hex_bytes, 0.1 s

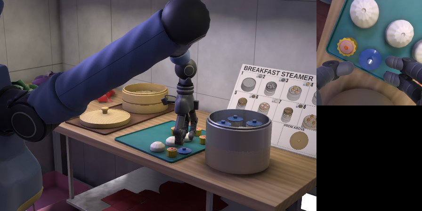R 94 583 1539, -1 100 -1, 35 1 94, 53, tips 0 -38 162, 15 37 164, -15 37 164. Base. Camera 1455, 0 28 96, 100 0 0

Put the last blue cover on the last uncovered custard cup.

7FC7FF875800800800A63800800800800800800800800800800800800
